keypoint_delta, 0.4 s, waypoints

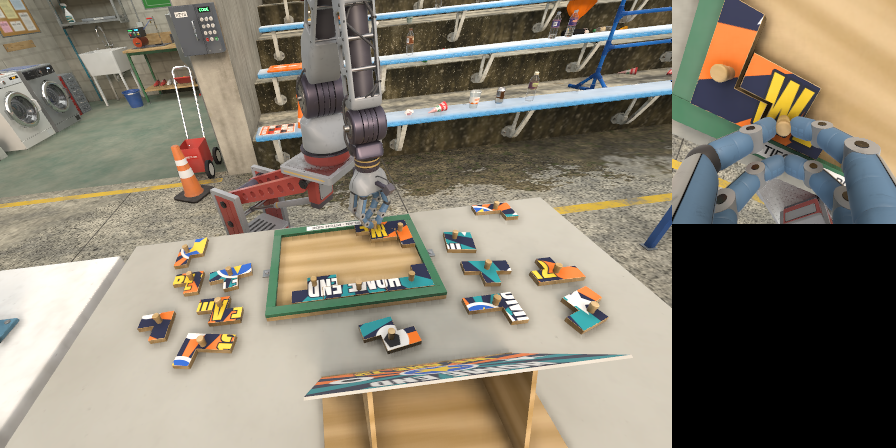R 50 486 652, 2 100 -2, -83 1 -55, 8, tips 19 -12 146, 18 12 146, -18 6 144, -18 -6 144. Base. Camera 1335, -5 61 79, 100 8 0

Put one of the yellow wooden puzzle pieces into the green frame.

R504503504494500496508500505t500510496i500485494m500491496r500509496 B500500500
